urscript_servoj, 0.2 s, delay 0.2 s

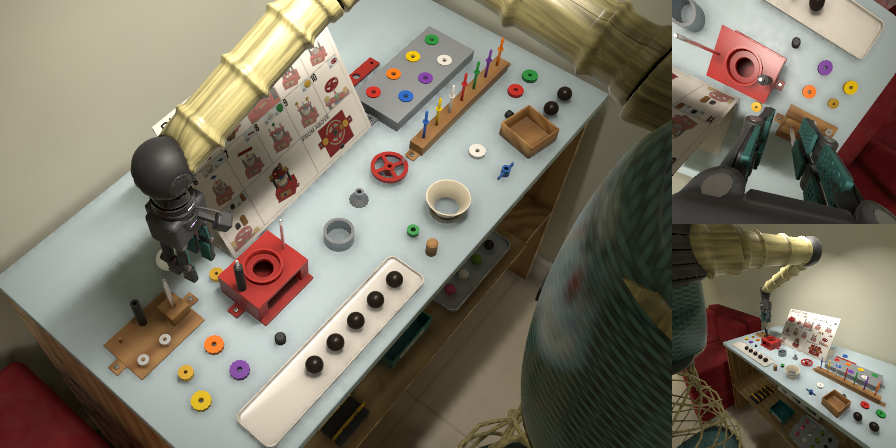R joints 100 10 63 92 100 65 -108, 728 139 979, -1 -1 -100, -11 99 0, 35. Torso joints 791. Base. Camera 146 552 2062, 33 -46 -83, -81 -58 0
servoj([1.7540, 0.1714, 1.1009, 1.6101, 1.7464, 1.1381, -1.8895])
rq_move(176)
set_torso([0.791])
set_base([0.000, 0.000, 0.0000])

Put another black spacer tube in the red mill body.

servoj([1.6580, 0.0236, 1.1366, 1.3210, 1.7639, 1.1774, -2.2726])
set_base([0.000, 0.000, -0.0001])
